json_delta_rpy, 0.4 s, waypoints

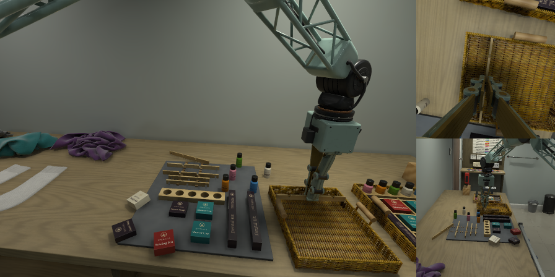R 552 -840 54, 0 0 -100, -100 -7 0, 4. Base. Camera 7 -571 442, 92 9 -39, 10 -99 2

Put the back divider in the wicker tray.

{"arm": {"position": {"x": 0.1, "y": 0.0, "z": -10.7}, "grip": 0.00}}
